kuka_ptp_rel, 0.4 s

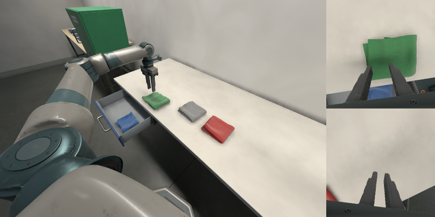R joints 129 63 -124 111 -74 85 -83, 527 -402 1002, 0 0 -100, -82 -58 0, 18. L joints 83 59 -80 85 89 -94 9, 634 465 894, -2 -5 -100, -27 -96 6, 43. Torso joints 640. Base. Head 32 46. Camera 123 43 1366, 59 37 -72, 53 -85 0

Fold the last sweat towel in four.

L: PTP_REL {A1 -1.28, A2 -0.30, A3 0.84, A4 -5.88, A5 1.88, A6 0.45, A7 -5.63}
